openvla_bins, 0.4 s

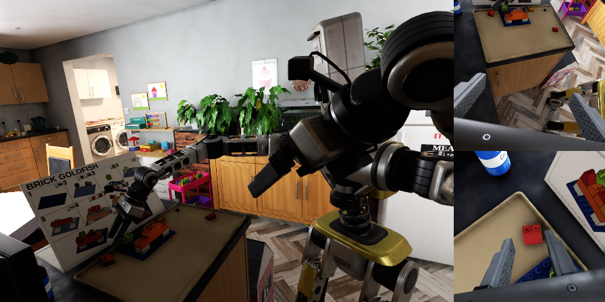R -352 269 749, -44 88 -16, -61 -16 78, 40. L 90 36 358, -35 52 78, 82 -23 52, 110. Base. Camera 1413, -7 -97 -25

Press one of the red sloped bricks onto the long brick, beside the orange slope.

119 147 124 133 142 125 93 128 128 128 128 128 128 255 128 128 128
